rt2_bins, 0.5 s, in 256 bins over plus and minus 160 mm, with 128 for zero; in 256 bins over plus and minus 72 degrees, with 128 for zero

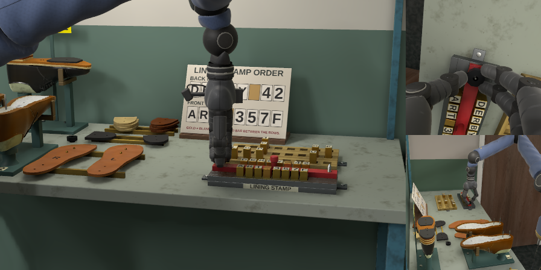R 386 -711 860, 0 0 -100, 100 3 0, 18, tips 0 -21 176, 15 20 177, -15 20 178. Base. Camera -1084 -784 1294, 96 7 -25, 7 -100 -1

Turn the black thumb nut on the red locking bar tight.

0 129 130 128 128 128 39 250 128 128 128 128 128 128 128 128 128 128 128 128
